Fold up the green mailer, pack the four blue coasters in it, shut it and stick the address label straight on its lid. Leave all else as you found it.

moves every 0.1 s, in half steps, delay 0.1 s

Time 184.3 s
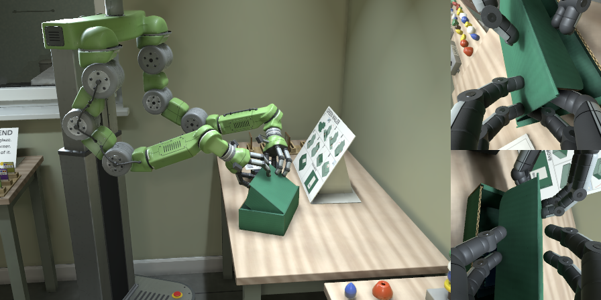C520 R529676644571565528571432479045t518470646i518530647m482530647r482460648e409652628 L546680656509565425441564548002t519510644i518491644m482492643r482507643e464648717

R499522498503500513500r500508500 L487516503498500478500
R500522500503500513500r500509499 L487518503498500478500
R500520500503500510500r500509499 L490516503498500481500
R499510498502500506500r500511498 L493510501500500487500
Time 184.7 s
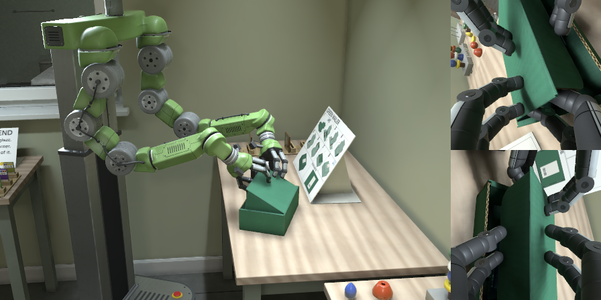C520 R529681644565570530576439478045t518470646i518530647m482531647r482463648e412651628 L544683657518560422450574545003t519510644i518491644m482492643r482507643e457652718

Rr500512498 L496506501
Rm500498500r500513498
Rm500497500r500513498
R503498500501500504500r500513498
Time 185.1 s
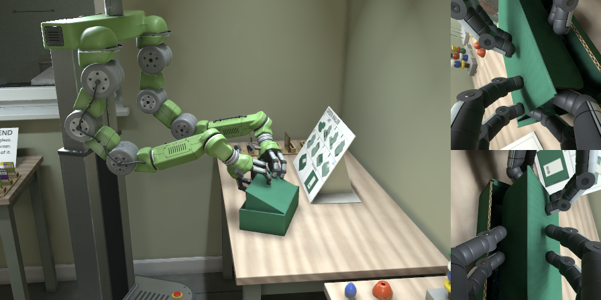C520 R529682644564571530577440477045t518470646i518530647m482532647r482465647e413651628 L544683657519559422452575545003t519510644i518491644m482492643r482507643e456652719

R503500500505504516500m500496500r500514497 Lr500471478
R498500501508506522500
R485498504m500496500r500513497
R475498507500502500500m500495499
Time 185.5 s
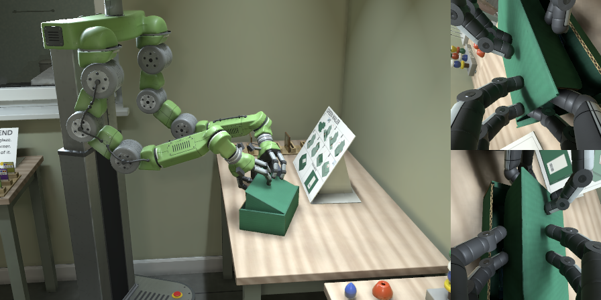C520 R528682644558576531582449473045t518470646i518530647m482533647r482470647e416649628 L544683657519559422452575545003t519510644i518491644m482492643r482507643e456652719

R471498508497500490500m500492499
R472498507494500487500m500489498r500508498
R474498506494500487500m500487498
R477498503494500487500m500486498r500504499
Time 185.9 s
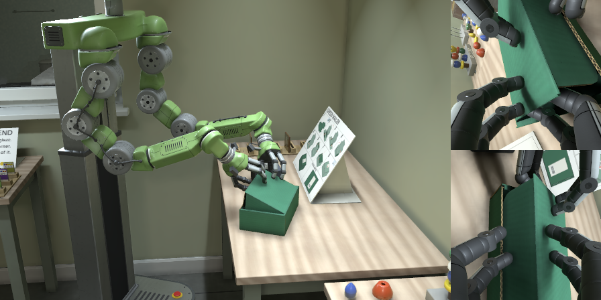C520 R524681645563573528578443475045t518470646i518530647m482537647r482476645e410650628 L544684657519559422452575545003t519510644i518491644m482492643r482507643e456653719

R484500503m500486498r500497501
R491502502500500497500m500485497r500492502
Rm500485497r500492502
Rm500485497 Li500518492r500471477
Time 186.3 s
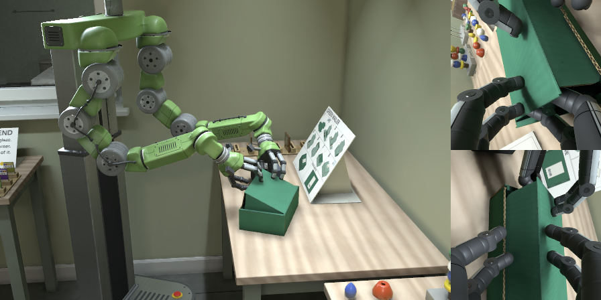C520 R522681646566569528575438475045t518470646i518530647m482533647r482473646e404651628 L544684657519560422452575546003t519510644i518492643m482492643r482507643e456653719

L502498499503500500500t500491496i500511496m500514493r500481488
Rm500484496 L503498497503502500500t500498499i500502499m500503499r500496498
Rr500499500 L504496499t500501500i500499500m500499500r500501500
R494504499 L506494498501502502500t500501500i500498500m500498500r500501500
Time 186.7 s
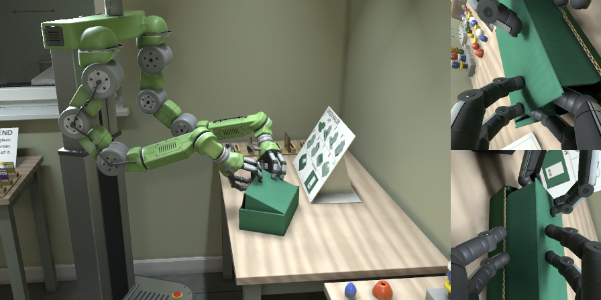C520 R522681646566569528575438475045t518470646i518530647m482530647r482471647e404651628 L544684657518560422453575546004t519512645i518492643m482492643r482508643e456653719

L507492499501502502500t500501499i500497500m500498500r500501499
L507490499501502502500t500501499i500496500m500497500r500501499
L506490511501502502500t500504500i500492502m500493502r500506501
R496506498m500493499 L509490536t500505500i500491502m500491502r500509502
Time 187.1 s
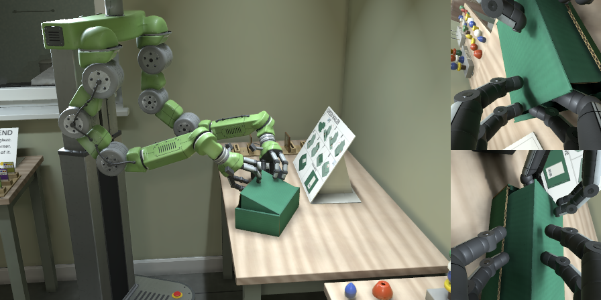C520 R522681646566569528575438476045t518470646i518530647m482525645r482470647e404651628 L545684657516561423452574548012t519517645i518489643m482489643r482512643e459652718

Rm500494499 L511486561t499505501i500492503m500491503r500510503
R496506498m500495499 L508480571t499503500i500494501r500506502
R494510499m500497500 L504470569i500496501m500496501
R491522495m500499500 L499450565t500499500
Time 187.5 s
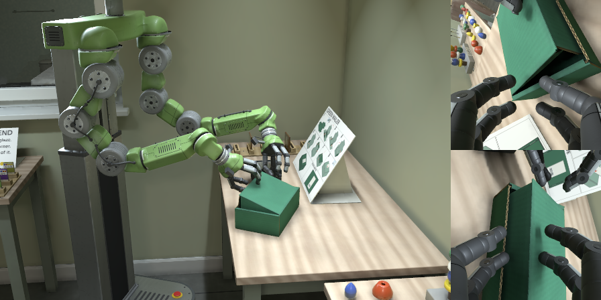C520 R521682646566570528575438476045t518470646i518530647m482523645r482470647e404652628 L547681669516561422452574548027t518523646i518480646m482480646r482521646e460650721

R491534492m500501501 L494444553r500501500
R494536492m500502501 L494464531
R497534497m500503501
R499532498m500503500
